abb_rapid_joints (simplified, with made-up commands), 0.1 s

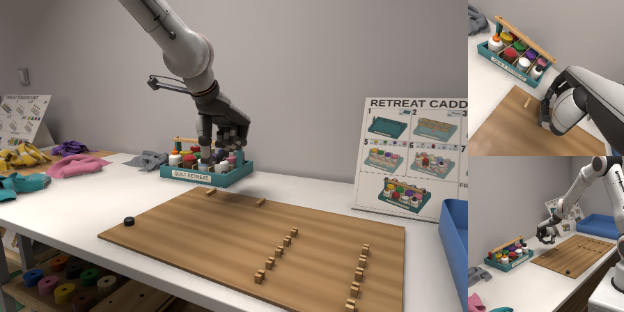R joints 29 26 107 43 21 -71, 643 -244 101, -1 0 -100, 99 -10 -1, 6, tips 25 47 154, 26 84 156, 9 64 89, -15 60 80, -31 59 73. Torso joints 511. Base. Camera -17 -573 298, 89 38 -23, 39 -92 -1
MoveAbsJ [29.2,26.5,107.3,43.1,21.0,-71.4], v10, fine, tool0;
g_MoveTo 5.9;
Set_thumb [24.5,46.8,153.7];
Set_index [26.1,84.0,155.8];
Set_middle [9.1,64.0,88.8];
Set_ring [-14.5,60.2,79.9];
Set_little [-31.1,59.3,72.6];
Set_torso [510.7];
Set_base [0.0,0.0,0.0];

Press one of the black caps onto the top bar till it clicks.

MoveAbsJ [26.5,30.8,98.5,33.1,22.8,-59.7], v400, fine, tool0;
g_MoveTo 0.0;
Set_thumb [25.5,56.0,149.9];
Set_index [27.6,75.3,151.7];
Set_middle [9.2,64.0,88.7];
Set_ring [-14.9,60.7,79.7];
Set_little [-30.5,59.2,72.6];
Set_base [-0.1,-0.2,0.0];
